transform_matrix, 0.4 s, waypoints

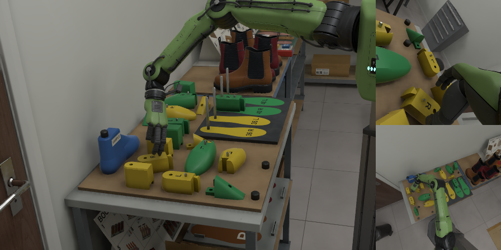R 411 -563 101, 23 -14 -96, 51 86 0, 66, tips 15 6 124, 24 87 125, 6 87 125, -10 40 66. Base. Camera 1197 492 746, -60 -69 -41, -73 68 -7
matrix: -0.828 0.513 0.226 0.411 0.494 0.858 -0.140 -0.563 -0.266 -0.005 -0.964 0.101; gripper: 0.066; thumb: 0.015 0.006 0.124; index: 0.024 0.087 0.125; middle: 0.006 0.087 0.125; ring: -0.010 0.040 0.066
base: 0.000 0.000 0.000

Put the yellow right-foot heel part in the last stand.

matrix: -0.830 0.510 0.226 0.412 0.493 0.860 -0.132 -0.564 -0.261 0.002 -0.965 0.033
